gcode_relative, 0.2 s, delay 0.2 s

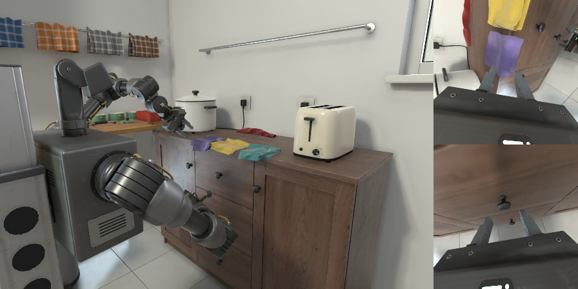R 614 3 445, 70 -7 -71, -10 -100 0, 59. L 588 124 868, 76 -7 -65, -64 6 -76, 40. Base. Camera -224 -755 1080, 74 64 -23, 65 -76 -1

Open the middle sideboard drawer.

T1 G91 G1 X10.9 Y-1.4 Z-6.5 A0.0 B0.0 C0.0 S57.6
